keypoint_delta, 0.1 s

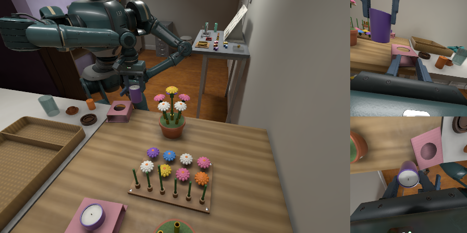R -177 380 659, 1 100 1, -99 1 13, 51. L -248 464 740, -27 -1 -96, -96 1 27, 40. Base. Camera 517, 0 64 77, 100 -1 0

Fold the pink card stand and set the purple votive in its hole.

R471502492486501496509499504 L500500500 B500500500
